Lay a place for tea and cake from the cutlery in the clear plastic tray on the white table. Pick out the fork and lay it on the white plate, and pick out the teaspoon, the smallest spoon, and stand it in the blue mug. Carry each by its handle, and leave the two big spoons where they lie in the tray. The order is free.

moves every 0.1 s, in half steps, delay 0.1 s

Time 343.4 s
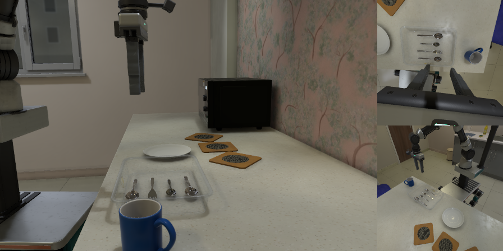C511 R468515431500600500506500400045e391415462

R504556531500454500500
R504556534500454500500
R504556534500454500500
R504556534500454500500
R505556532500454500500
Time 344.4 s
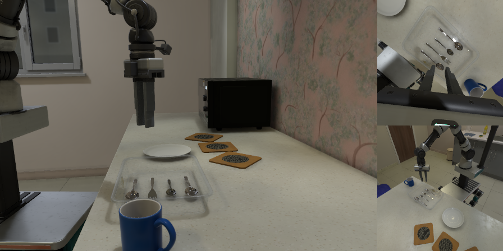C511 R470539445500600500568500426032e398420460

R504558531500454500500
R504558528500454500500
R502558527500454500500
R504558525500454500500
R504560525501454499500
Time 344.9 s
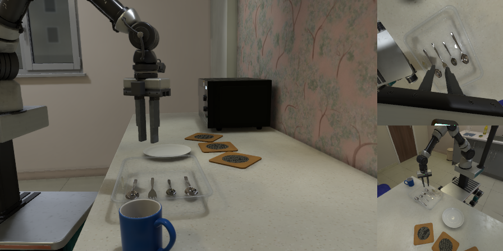C511 R471550450499600500587500450032e402424458

R504560523501454499500
R502562518501454499500
R502562518499454499500
R502564515500454500500
R502562510499456499500
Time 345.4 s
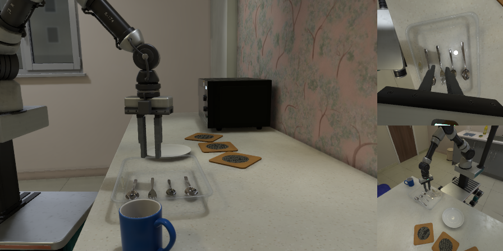C511 R472563455500600500598500482032e407430455

R502558504500460500500
R500548503500466500500
R500538503500472500500
R501524501
R500514500500490500500
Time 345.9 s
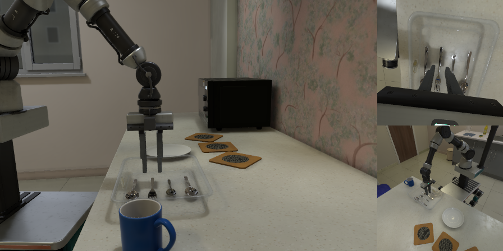C511 R472574456500600500599500510032e413438452

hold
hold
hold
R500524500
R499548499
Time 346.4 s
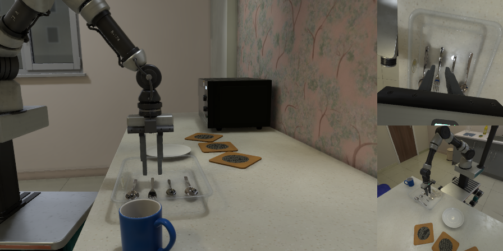C511 R472575456500600500599500512032e413439452

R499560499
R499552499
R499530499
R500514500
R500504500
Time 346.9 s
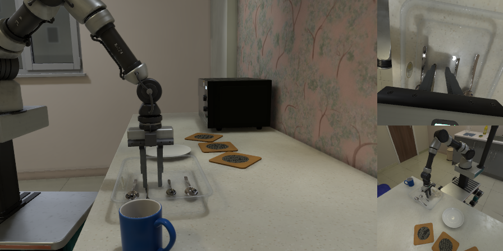C511 R472584456500600500599500512032e417444451

hold
hold
R500482500501500499489
R498462493
R493454469501496499500
R487464444500494500500
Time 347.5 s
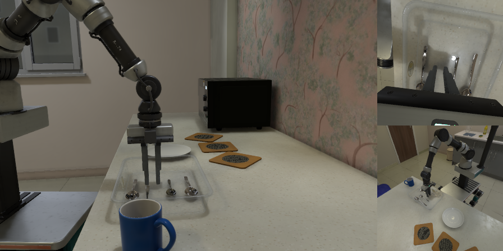C511 R471580454500600500599500512021e415441451

R486482435500492500500
R487492444
R492496465
hold
hold
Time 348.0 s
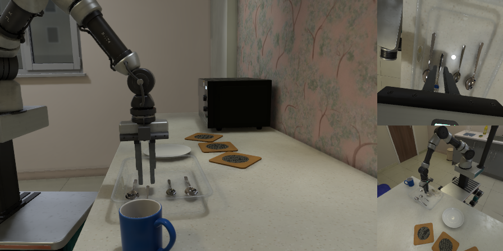C511 R469577444500600500599500516021e410440445

hold
R504518493500504500500
R505536488500508500500
R505546488500508500500
R503540494
R501524499
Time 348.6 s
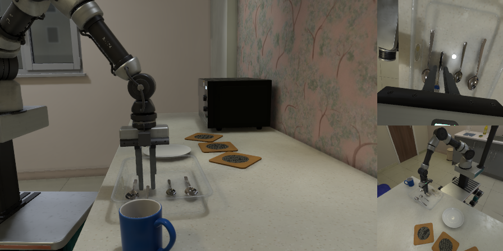C511 R470583443500600500599500512021e413445444

R500512500
hold
hold
R500500500500500500479
hold
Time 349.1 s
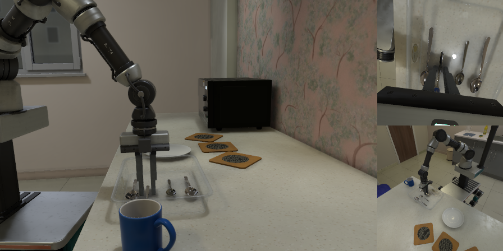C511 R470585443500600500599500512010e414445444

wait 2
R500496500
R500482500
R500460500
R500426503
R500400508
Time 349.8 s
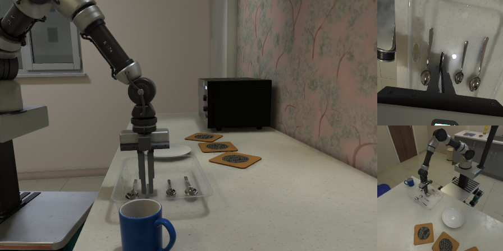C511 R470581442500600500599500512008e411442444

R501390534
R502400565501500501500
R505432600
R506462623
R505488636501500501500
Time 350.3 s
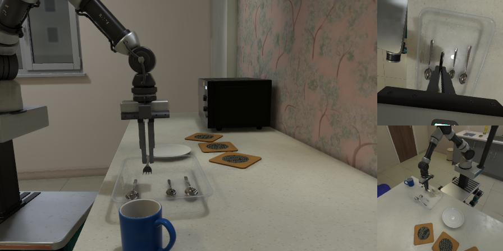C511 R470562454500600501599500512008e406430453

R505500638503500500500
R507504640
R507504640503500500500
R505504641503500500500
R505506638
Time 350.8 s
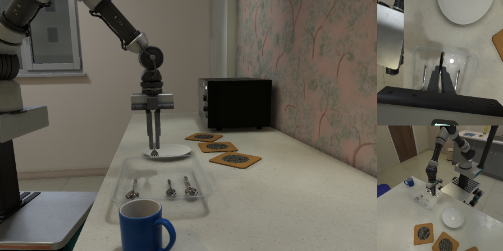C511 R472561484500600502599500512008e411430467

R507506640503500500500
R507506640503500500500
R507504640504500501500
R507504640
R507504640
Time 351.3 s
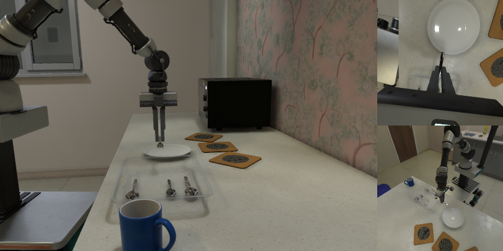C511 R474562513500600504599500511008e416433481

R507506640503500500500
R505508638
R506516634
R506538617503498500500
R503560593
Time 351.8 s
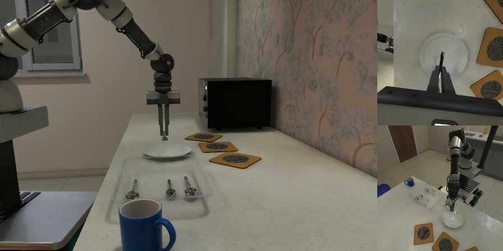C511 R475564543499600505599500511008e421441497

R503568555
R501560528
R500538508
R499518501501500499500
hold
